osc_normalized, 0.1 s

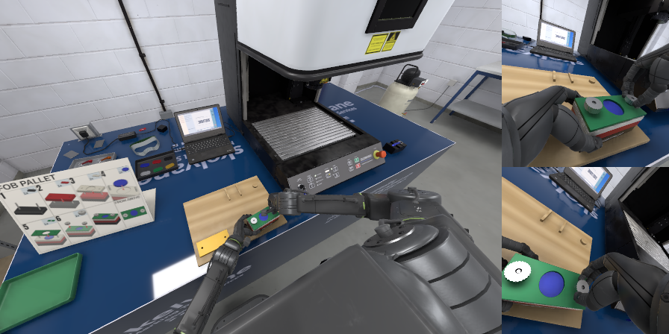R 398 -273 83, -8 3 -100, 95 -29 -8, 18, tips 13 25 104, 20 55 105, 5 56 105, -8 36 49, -18 34 44. L 390 -182 40, 0 -84 -55, -100 0 0, 54, tips 13 -7 104, 20 -74 105, 5 -73 105, -9 -37 47, -18 -35 43. Base. Head -26 47. Camera 126 -37 722, 61 -30 -73, -44 -90 0

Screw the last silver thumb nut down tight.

[0.013, -0.001, 0.013, 0.001, 0.000, 0.292, 0.90, -0.006, -0.062, 0.020, 0.007, 0.038, 0.019, 0.006, 0.031, 0.013, -0.001, -0.005, 0.010, -0.001, 0.000, 0.008, 0.000, 0.000, 0.000, 0.000, 0.000, 0.000, 0.07, 0.006, -0.088, -0.032, -0.001, 0.044, -0.013, 0.000, 0.044, -0.013, 0.000, 0.000, 0.000, 0.000, 0.000, 0.000, 0.000, 0.000, 0.000, 0.000, 0.000]
